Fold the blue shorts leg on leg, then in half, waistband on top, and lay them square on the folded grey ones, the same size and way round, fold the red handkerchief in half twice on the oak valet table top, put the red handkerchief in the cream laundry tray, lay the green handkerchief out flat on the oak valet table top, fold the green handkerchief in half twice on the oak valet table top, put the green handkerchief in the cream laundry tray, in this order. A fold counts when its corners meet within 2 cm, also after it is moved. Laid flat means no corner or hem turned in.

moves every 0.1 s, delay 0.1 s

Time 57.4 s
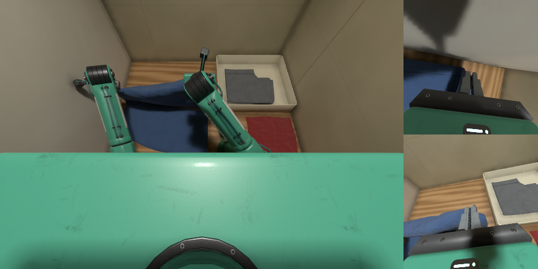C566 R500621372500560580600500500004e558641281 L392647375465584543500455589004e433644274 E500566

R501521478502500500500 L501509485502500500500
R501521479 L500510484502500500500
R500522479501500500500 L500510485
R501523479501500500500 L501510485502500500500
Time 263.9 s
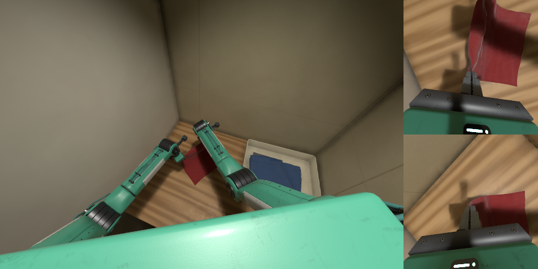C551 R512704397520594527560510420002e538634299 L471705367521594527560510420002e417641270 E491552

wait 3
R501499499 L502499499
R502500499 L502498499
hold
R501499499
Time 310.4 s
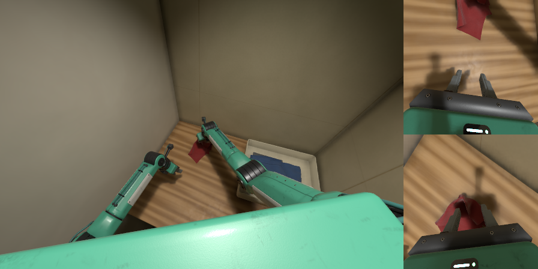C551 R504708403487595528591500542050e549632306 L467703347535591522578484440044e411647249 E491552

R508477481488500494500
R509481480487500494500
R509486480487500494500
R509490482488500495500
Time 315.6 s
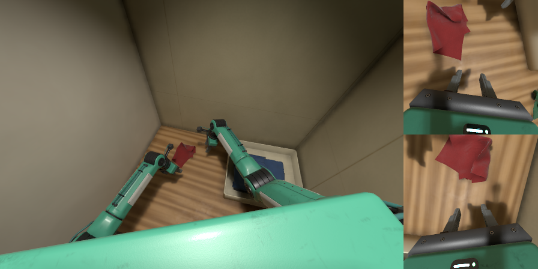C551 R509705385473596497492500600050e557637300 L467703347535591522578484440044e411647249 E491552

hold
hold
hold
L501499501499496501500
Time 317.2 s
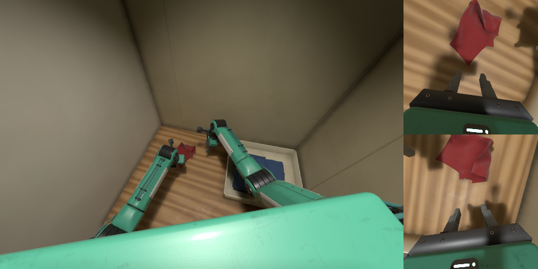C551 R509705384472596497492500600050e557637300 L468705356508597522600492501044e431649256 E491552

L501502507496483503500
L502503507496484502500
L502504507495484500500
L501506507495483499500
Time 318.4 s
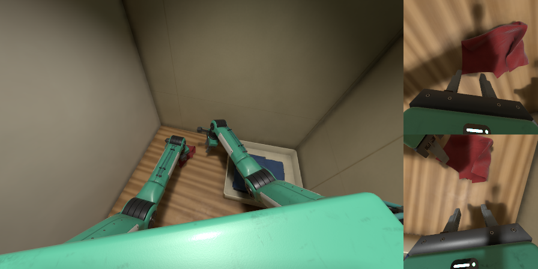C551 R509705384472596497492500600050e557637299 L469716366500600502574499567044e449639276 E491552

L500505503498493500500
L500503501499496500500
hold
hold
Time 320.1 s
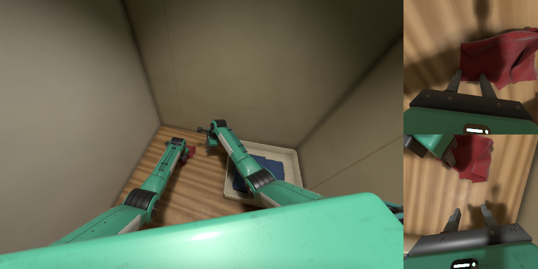C551 R509705384472596497492500600050e557637299 L468723368500600500570500572044e450636281 E491552

L500502499
L500502499
L500502498
hold
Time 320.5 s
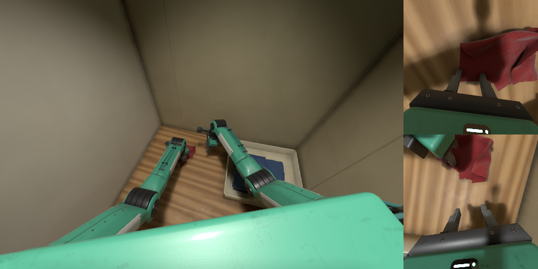C551 R509705384472596498492500600050e557637300 L468724368500600500570500572044e450635283 E491552

L500502498500500500495
hold
hold
hold
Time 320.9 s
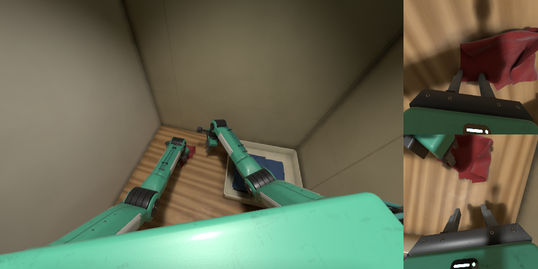C551 R509705384472596497492500600050e557637300 L468724368500600500570500572039e450635283 E491552

L499502498500500500493
hold
hold
hold
L500502498500500500494
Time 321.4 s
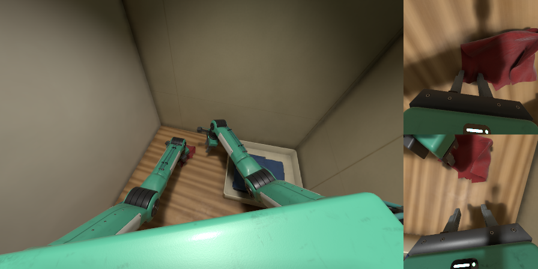C551 R509705384472596497492500600050e557637300 L468724368500600500570500572032e450635283 E491552

hold
hold
hold
L499502498500500500494
hold
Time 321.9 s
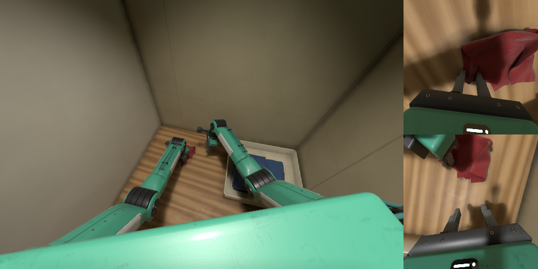C551 R509705384472596497492500600050e557637300 L468724368500600500570500572026e451635283 E491552

hold
hold
L499502497500500500494
hold
hold
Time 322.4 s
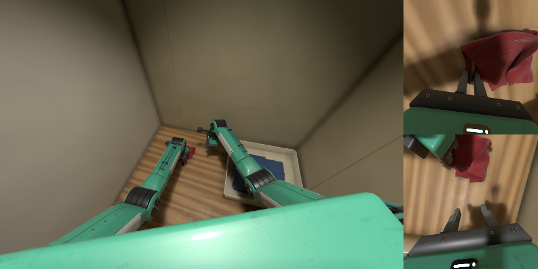C551 R509705384472596497492500600050e557637300 L468724368500600500570500571015e450635283 E491552

hold
L499502497500500500495
hold
L500502498500500500497
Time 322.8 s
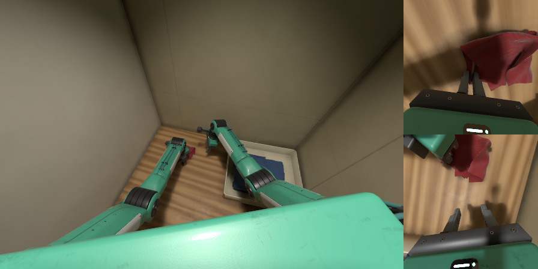C551 R509705384472596497492500600050e557637300 L468724368500600500570500571010e450635282 E491552

L500502498500500500495
hold
hold
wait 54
R496499496 L499502496502500497500
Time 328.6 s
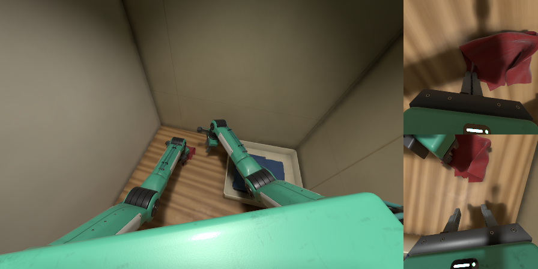C551 R509705384472596497492500600050e557637300 L468724368500600500570500571002e450635283 E491552

R492499493500501499500 L498501494505500494500
R487500490500502499500 L497500492508501492500
R484500489501502500500 L496499491509501491500
R481501488501502500500 L496499490510501489500
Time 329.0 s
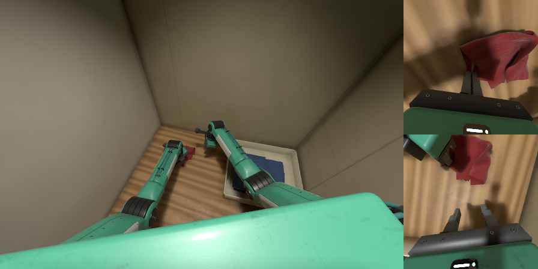C551 R505705381473596498494500600050e555639297 L468723366510599510570486570002e448642272 E491552

R480501488500503500500 L496498491511501488500
R480501489 L496498491511501488500
R479503489500502500500 L496497491510501488500
R478504489500501499500 L497496490509503488500
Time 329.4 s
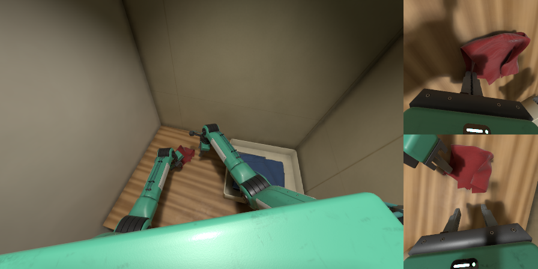C551 R496707377473596499497500600050e551640294 L467722363527593524567464565002e444648260 E491552

R478505489 L497496490509504487500
R477506489500500499500 L497496491509504487500
R477507490501500499500 L497496491509504487500
R476508490 L497496490508504487500
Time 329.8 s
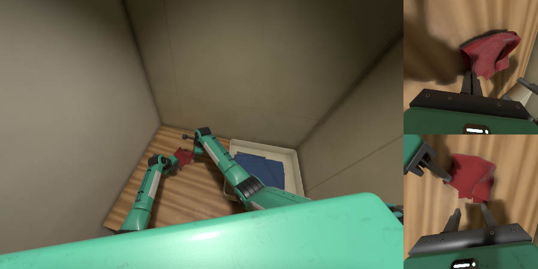C551 R488709373474597499498500600050e547640293 L466721360543585532563447557002e441650253 E491552

R476509490500500499500 L496496490508504487500
R478510491 L497495491508503488500
R480508493 L497496492507503490500
R484506495 L498497493505502492500
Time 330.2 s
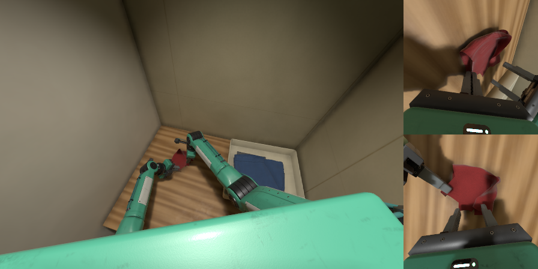C551 R478713370475597499498500600050e540638293 L464720356558571539554430547002e437652247 E491552

R489504496 L499497495504502494500
R495503497500500499500
hold
L501499499
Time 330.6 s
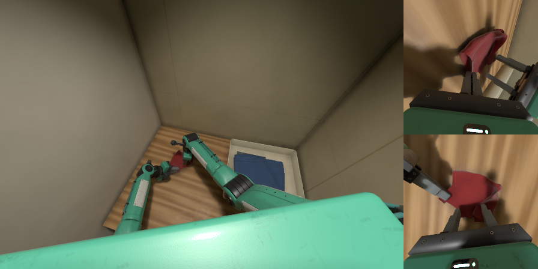C551 R474715368476597499498500600050e536637294 L464719355564565540550425542002e436652245 E491552

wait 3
L501499499
R502499499 L502500499
hold
L501499499
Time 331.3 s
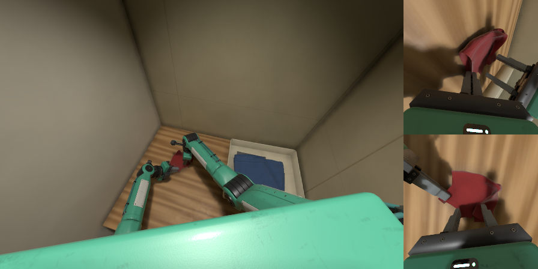C551 R474715369476597499498500600050e536637294 L464719355564565540550425542002e436652245 E491552

hold
hold
R501499497501501500492
R502499494501502499500
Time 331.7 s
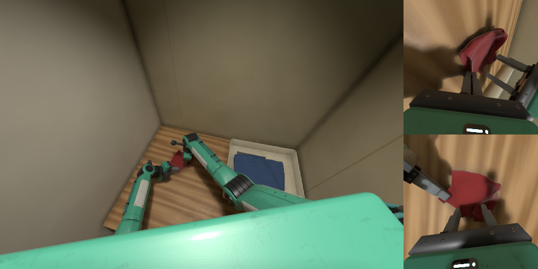C551 R474715369476597499498500600050e537637294 L464719355564565540550425542002e436652245 E491552

R503499491501503498500
R503499490501504498500
R504501489502505498500
R504503489502506497500
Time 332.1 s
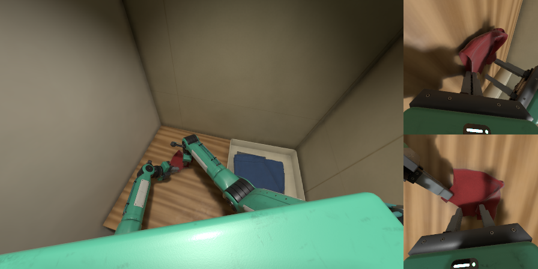C551 R475715365479598502503499600042e538640288 L464719355564565540550425542002e436652245 E491552

R503505491503507496500
R502506494503507496500
R502508497e501499502
R501508499e503497508
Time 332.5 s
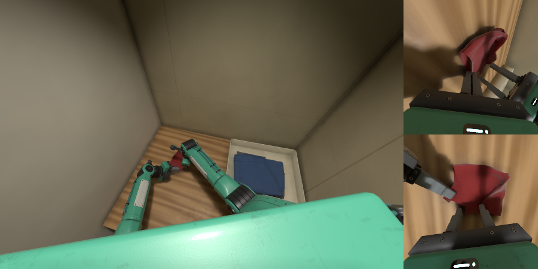C551 R476718363484598508512494599042e538642286 L464719355564565540550425542002e436652245 E491552

R502507501e502497507
R501504500e499498504
Re499498503
R500499499501500500500
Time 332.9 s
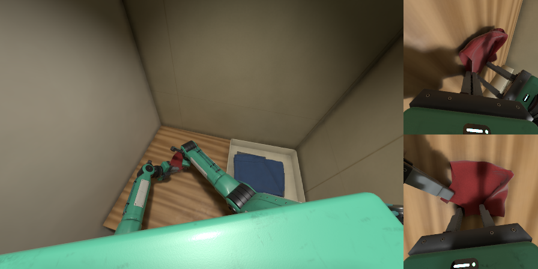C551 R477721362484598507512494599042e539641287 L464719355564566540550425542002e436652245 E491552

hold
hold
hold
R501500500
R500501500
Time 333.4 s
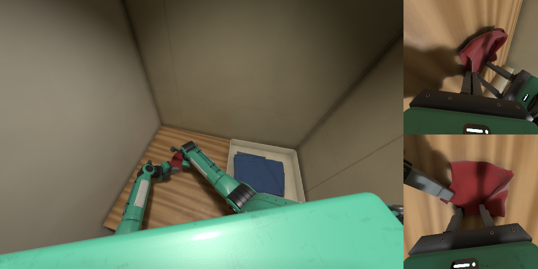C551 R477721363484598508512494599042e539642287 L464719355564565540550425542002e436652245 E491552

R500502499
R501502499500501500500
R501503499
R501502499
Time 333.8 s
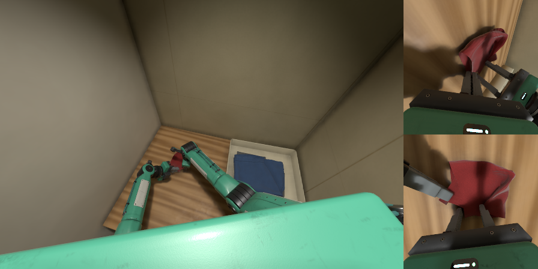C551 R477722363485598508513494599042e539641287 L464719355564565540550425542002e436652245 E491552

R500502499
R500502499
R500502499
R501503499
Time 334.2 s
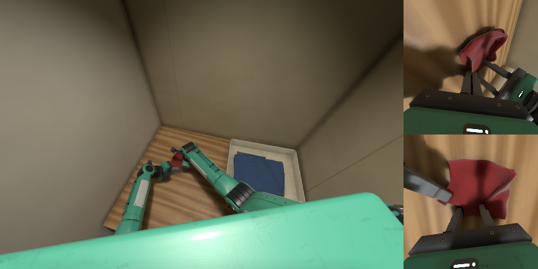C551 R476723363484598508513494599042e538641288 L464719355564565540550425542002e436652245 E491552

R501499499
hold
hold
hold
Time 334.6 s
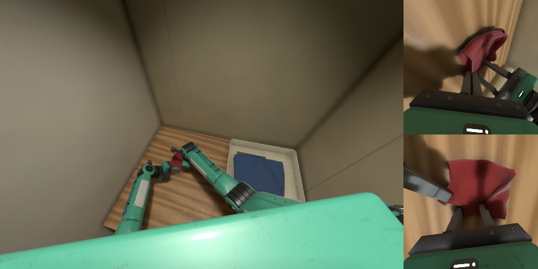C551 R477723363485598508513494599042e538641288 L464719355564565540550425542002e436652245 E491552

hold
hold
hold
R501499499497500500500
R501499499495500500494
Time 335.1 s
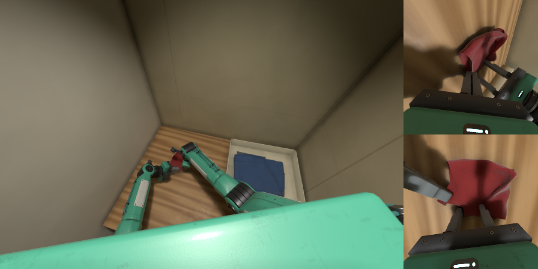C551 R477723363485599507513495599042e538641288 L464719355564565540550425542002e436652245 E491552

R501499500496500500500
R502500502498500500490
R502500502498500500500
R502500502498500500493
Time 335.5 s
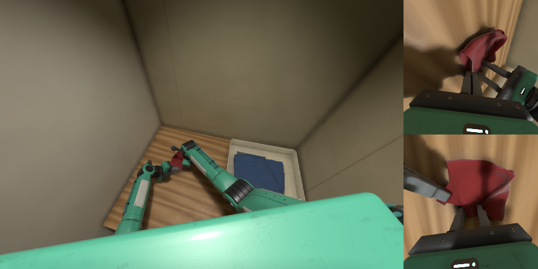C551 R477723364485599503513499599031e537639291 L464719355564565540550425542002e436652245 E491552

R502500503498500500500
R502500503498500500494
R502500503497500500500
R502500503497500501500
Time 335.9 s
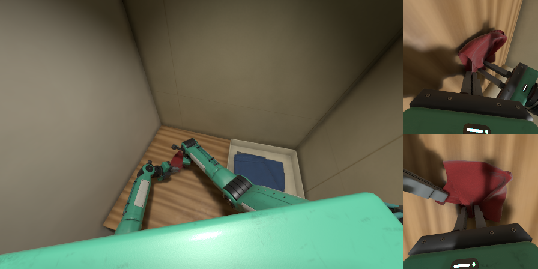C551 R477723365484599499513503599018e535637294 L464719355564565540550425542002e436652245 E491552

hold
hold
hold
R501501499500500500496
R502500501497500500500
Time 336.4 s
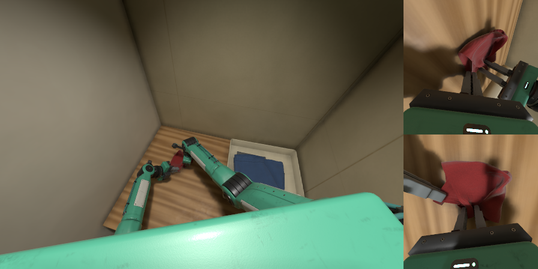C551 R477723366484599498512504599018e535636295 L464719355564565540550425542002e436652245 E491552

R502500503494501500493
R502500503493501501500
R502500503493500501494
R502500502495500501494
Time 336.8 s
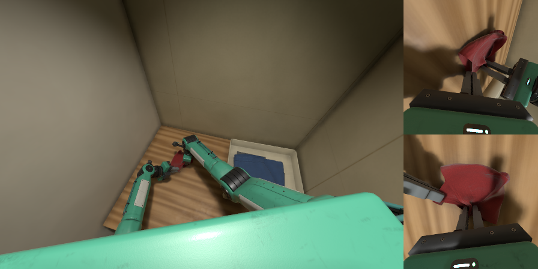C551 R477723367483598490513512598010e532630302 L464719355564565540550425542002e436652245 E491552

R502500502497500500495
R503500501498500500495
R503500501
hold
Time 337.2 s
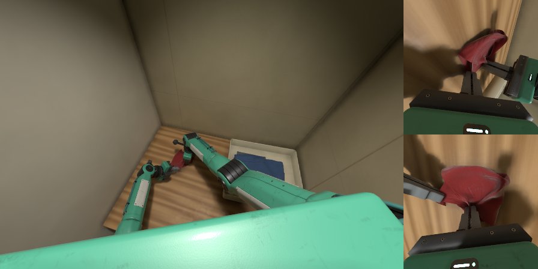C551 R477723367482597485512517598003e530627305 L464719355564565541550424542002e436652245 E491552

hold
hold
R504497501502501500500
R505494502503501500500
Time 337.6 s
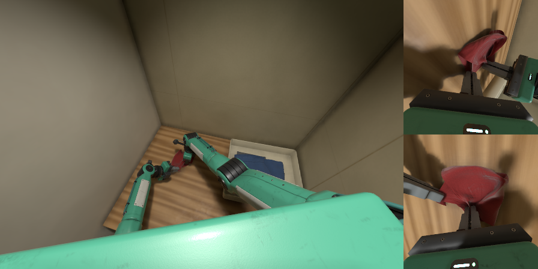C551 R477723368482597485512518598003e530627305 L464719355564565541550424542003e436652245 E491552

R507490503504500499500
R508487504505500499500
R508485503506500499500
R507485503506500500500
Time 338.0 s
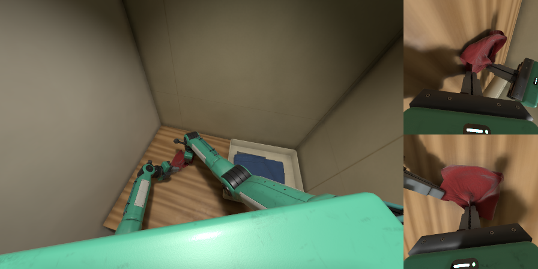C551 R479719368483598490513513598002e534632301 L464719355564565541550424542002e436652245 E491552

R508487504505501499500
R508488505505501499500
R507489505
R506491504503500499500
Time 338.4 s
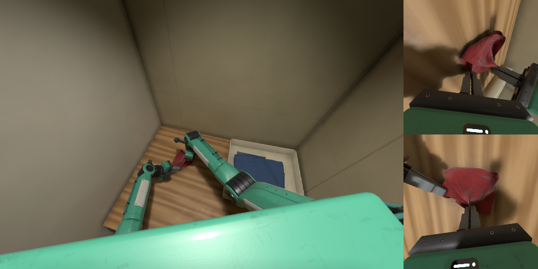C551 R481715369483598496513507599002e538636296 L465719355564565541550424542003e436652245 E491552

R505493504
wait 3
R503497503
hold
R503497503
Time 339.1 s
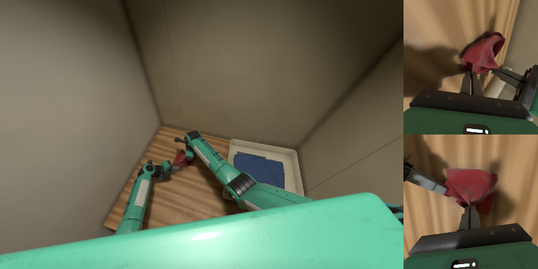C551 R481714369484599496512506599002e539637295 L465718355565564541550424542003e436652245 E491552

hold
R504496504
R505496505
R506496505
R506495506
R506495507
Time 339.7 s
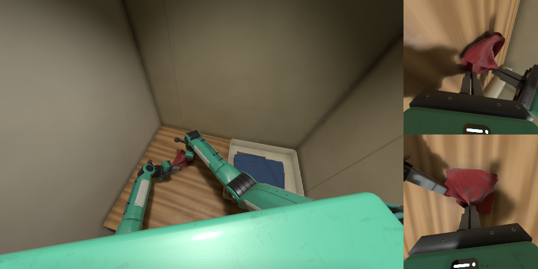C551 R481714369484599496512506599002e539637295 L465718356565564541550424542004e436652245 E491552

R506495507
R506495506 L497502495499500501490
hold
L498501497499500501500
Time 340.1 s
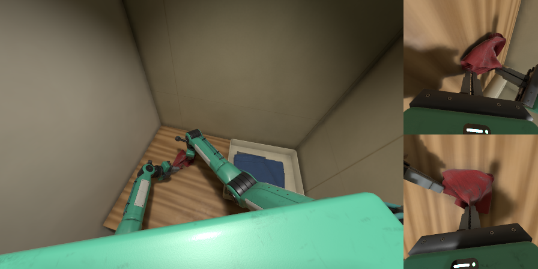C551 R482713370484599497512505599002e540637296 L465719355564565541550424542002e436652245 E491552

hold
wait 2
R500501501500501500500 L499501498
R498505500499501500500 L500501498
R498510500 L500501499
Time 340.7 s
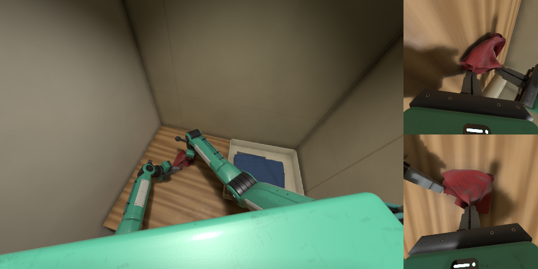C551 R482714370483599496513506599002e539636297 L465719355564565541550424542001e436652245 E491552

R500514500500500500500 L500501499
R501515500 L500501499
R501513500 L500502499
R501510499
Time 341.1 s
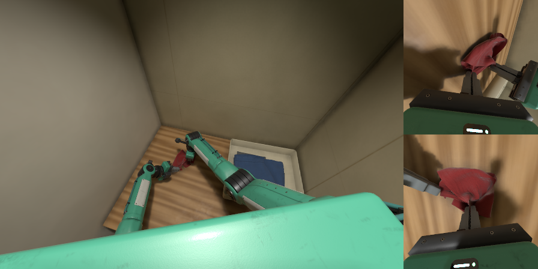C551 R481719371483598495513507599002e537634299 L465720355564565540550425542001e436652245 E491552

R501507499500500500507 L500501499
R501503498 L500501499
R500501497500500500505 L500501498
R500500496 L498500497
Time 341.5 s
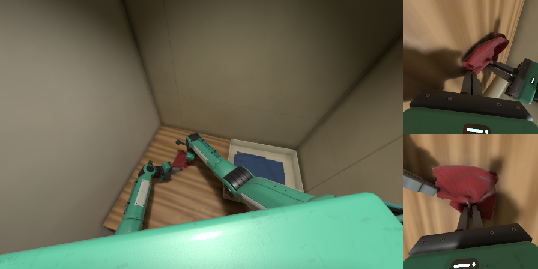C551 R481723370483598495513507599014e536633300 L465721355564565540550425542001e436652246 E491552

R500499496500500500505 L496500495
R500498495 L494499494
L493499493
R501499497 L493499493
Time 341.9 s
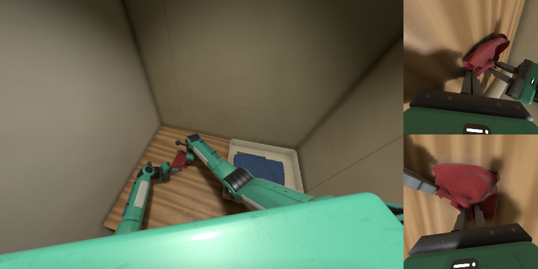C551 R481723369483598495513507599019e536634298 L463721353564565540550425542001e435652244 E491552

R501499498 L493499493
L495499494
L497499496
L499499497
